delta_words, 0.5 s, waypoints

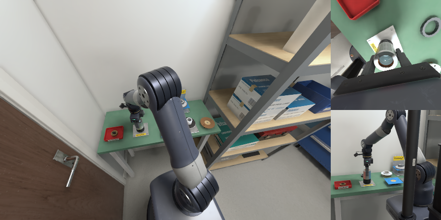R -181 603 454, 0 100 0, -1 0 100, 58. Base. Camera 692, 0 72 69, 100 0 0

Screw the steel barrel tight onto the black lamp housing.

R right 0 cw 39 open 15 B500500500
